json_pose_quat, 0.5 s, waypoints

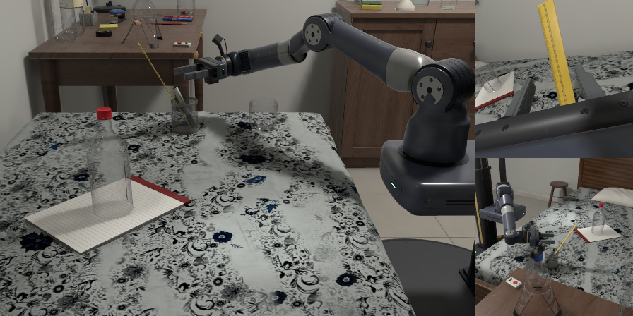R 694 -389 180, 86 50 -4, 50 -86 0, 63. Camera 548 1234 591, -1 -92 -39, -100 1 0
{"arm": {"position": [0.694, -0.389, 0.180], "rotation": [0.180, -0.697, -0.188, -0.668], "gripper": 0.063}}

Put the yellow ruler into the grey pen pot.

{"arm": {"position": [0.632, -0.425, 0.209], "rotation": [0.181, -0.698, -0.188, -0.667], "gripper": 0.090}}
